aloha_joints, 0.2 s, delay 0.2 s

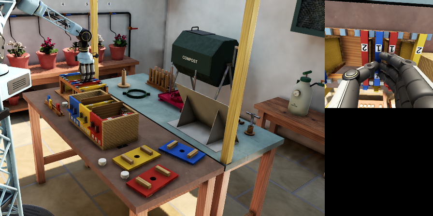R joints -29 69 -54 87 62 58 84, 812 -44 168, 0 0 -100, -60 -80 0, 0, tips 0 -11 176, 30 9 178, 0 9 178, -30 8 178. Torso joints 616. Base. Camera -967 -970 832, 90 20 -40, 25 -97 7
[-0.507, 1.199, -0.939, 1.515, 1.088, 1.015, 1.475, 0.00, 0.000, -0.011, 0.176, 0.030, 0.009, 0.178, 0.000, 0.009, 0.178, -0.030, 0.008, 0.178, 0.616, 0.000, 0.000, 0.000]

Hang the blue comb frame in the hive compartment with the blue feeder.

[-0.529, 1.134, -0.987, 1.524, 1.036, 1.072, 1.498, 0.00, 0.000, 0.023, 0.155, 0.030, -0.009, 0.169, 0.000, -0.010, 0.169, -0.030, -0.011, 0.169, 0.615, 0.000, 0.000, 0.000]
